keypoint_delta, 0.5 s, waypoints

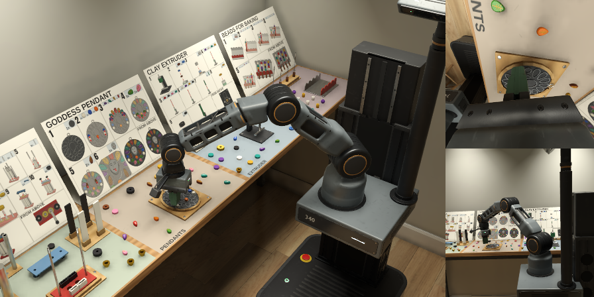R -149 1045 1274, 0 100 0, -96 0 29, 0. Base. Camera 1879, 0 56 83, 100 0 0

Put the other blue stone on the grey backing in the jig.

R503507710515465378458465378 B500500500
